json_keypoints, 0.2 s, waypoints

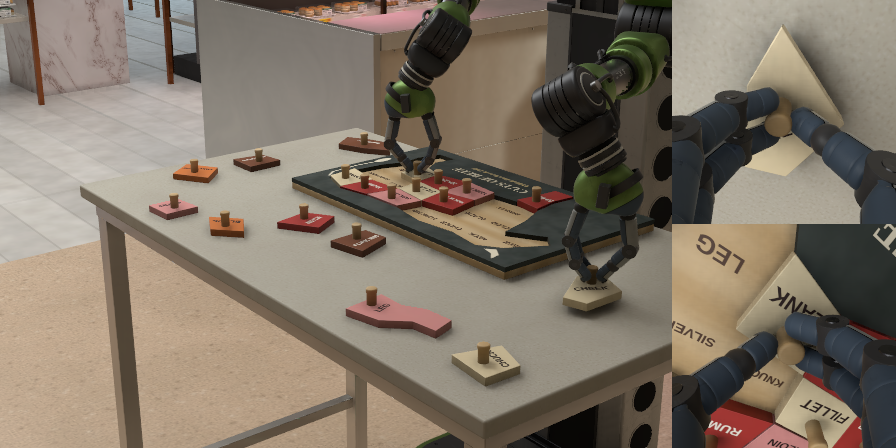R 212 -164 897, -4 10 -99, -65 75 10, 6, tips 0 -12 145, 12 9 147, -12 13 147. L 333 375 896, 5 -8 -100, -50 86 -9, 5, tips 0 12 146, 12 -12 147, -12 -9 148. Base. Camera 1424 1324 1475, -54 -77 -34, -82 58 -2
{"right": {"points": [216.5, -176.6, 1015.8, 220.4, -173.8, 895.2, 203.5, -154.2, 897.9], "thumb": [0.0, -12.2, 145.4], "index": [11.5, 9.4, 146.7], "middle": [-11.5, 12.5, 146.9]}, "left": {"points": [326.4, 384.0, 1015.0, 326.6, 385.3, 894.4, 339.1, 364.0, 896.8], "thumb": [0.0, 11.7, 146.2], "index": [11.5, -11.6, 147.0], "middle": [-11.5, -9.0, 147.6]}, "base": [0.0, 0.0, 0.000]}

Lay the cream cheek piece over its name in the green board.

{"right": {"points": [215.9, -175.5, 1018.0, 223.3, -177.2, 897.0, 200.7, -151.0, 900.3], "thumb": [0.0, -17.7, 145.4], "index": [11.5, 17.0, 146.7], "middle": [-11.5, 18.6, 146.9]}, "left": {"points": [319.1, 394.9, 1057.2, 327.7, 382.5, 937.7, 338.1, 365.9, 941.9], "thumb": [0.0, 4.5, 143.4], "index": [11.5, -6.8, 145.4], "middle": [-11.5, -5.6, 145.8]}, "base": [0.2, 0.1, 0.000]}
